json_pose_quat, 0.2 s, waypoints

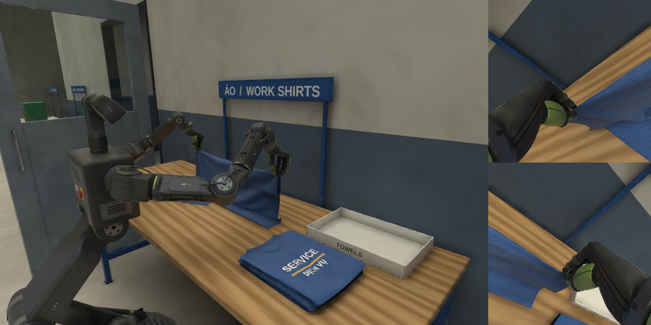R 638 -325 238, 1 0 -100, 100 0 1, 0, tips 15 36 125, 21 51 126, 4 49 124, -12 47 122, -28 49 109. L 624 300 238, 1 -1 -100, -100 -1 -1, 1, tips 15 -35 126, 22 -51 126, 1 -51 126, -12 -47 122, -27 -49 109. Base. Camera -243 -1181 619, 61 75 -26, 77 -64 -3
{"right": {"position": [0.638, -0.325, 0.238], "rotation": [0.003, 0.706, 0.709, 0.004], "gripper": 0.000, "thumb": [0.015, 0.036, 0.125], "index": [0.021, 0.051, 0.126], "middle": [0.004, 0.049, 0.124], "ring": [-0.012, 0.047, 0.122], "little": [-0.028, 0.049, 0.109]}, "left": {"position": [0.624, 0.300, 0.238], "rotation": [0.001, 0.711, -0.703, 0.006], "gripper": 0.001, "thumb": [0.015, -0.035, 0.126], "index": [0.022, -0.051, 0.126], "middle": [0.001, -0.051, 0.126], "ring": [-0.012, -0.047, 0.122], "little": [-0.027, -0.049, 0.109]}, "base": [0.000, 0.000, 0.000]}

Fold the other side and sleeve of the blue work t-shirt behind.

{"right": {"position": [0.633, -0.325, 0.229], "rotation": [0.001, 0.706, 0.708, 0.003], "thumb": [0.020, 0.075, 0.104], "index": [0.019, 0.028, 0.114], "middle": [0.005, 0.041, 0.120]}, "left": {"position": [0.618, 0.300, 0.228], "rotation": [-0.004, 0.711, -0.703, 0.004], "gripper": 0.000, "thumb": [0.021, -0.079, 0.104], "index": [0.019, -0.028, 0.114], "middle": [0.005, -0.039, 0.120], "ring": [-0.012, -0.047, 0.121]}, "base": [0.000, -0.001, 0.000]}
